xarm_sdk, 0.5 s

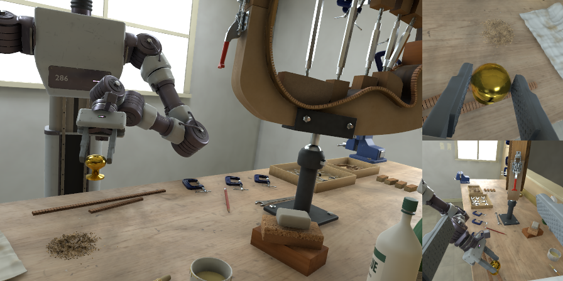R 434 -188 478, 6 100 -7, 94 -3 34, 104. L 493 9 110, 77 -19 -61, -24 -97 0, 47. Camera 1219 -80 326, -87 45 -20, 43 89 12
right.set_servo_cartesian([434.4, -187.5, 477.8, 101.4, -69.5, 166.0])
right.set_gripper_position(850)
left.set_servo_cartesian([493.0, 9.1, 110.0, 180.0, -52.3, -13.9])
left.set_gripper_position(382)

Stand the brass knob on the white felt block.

right.set_servo_cartesian([434.7, -187.7, 477.5, 101.5, -69.5, 165.9])
left.set_servo_cartesian([594.2, 97.6, 127.7, 180.2, -53.0, -2.0])
left.set_gripper_position(306)
